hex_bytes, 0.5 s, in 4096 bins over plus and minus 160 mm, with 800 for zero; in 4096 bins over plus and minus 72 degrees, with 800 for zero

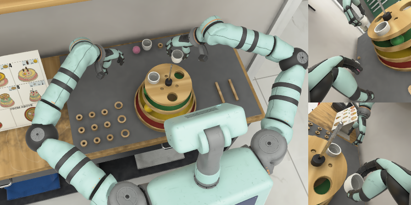R 134 999 695, 0 100 1, -93 -1 37, 37, tips 12 14 105, 20 63 105, 5 64 105. L -98 1042 664, 0 100 0, -71 0 -70, 53, tips 13 -6 105, 20 -72 106, 5 -71 105. Base. Camera 1226, 4 89 45, 100 -5 0

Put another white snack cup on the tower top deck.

A2A69D860800800800B807F980E7FA80080080080080080080080080080080080058B800800800800800800800800800800800800
